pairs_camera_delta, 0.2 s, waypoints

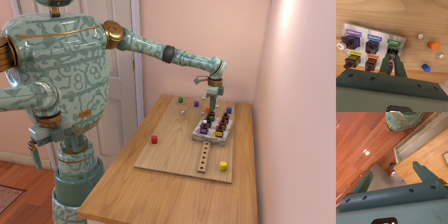R -348 140 820, 0 89 45, 66 -34 67, 110. L 216 -21 1265, -1 89 46, 37 -42 83, 14. Base. Camera 1526, 0 -89 -45

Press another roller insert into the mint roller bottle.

R: position x=+0 y=+0 z=+0 | L: position x=+0 y=+0 z=+0 rotation rx=+0.1 ry=-0.1 rz=+0.0 grip=-14 | base forward=+0 left=+0 turn_left=+0.0
